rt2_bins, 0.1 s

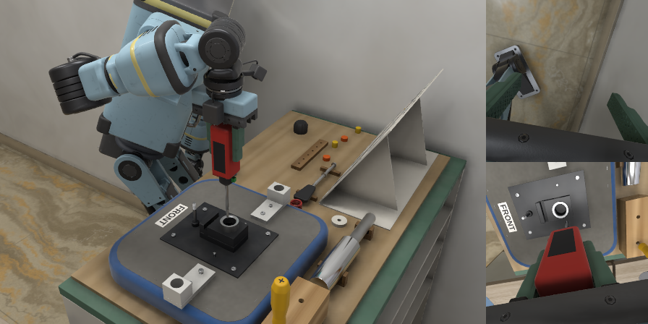R 222 -619 1158, 0 0 -100, 88 -48 0, 42. L -24 279 341, -4 9 -100, 50 87 6, 110. Base. Camera 313 -1421 1648, -6 84 -54, 100 7 0

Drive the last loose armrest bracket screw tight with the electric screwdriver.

0 120 114 119 127 129 127 181 128 128 128 128 128 128 0 128 128 128
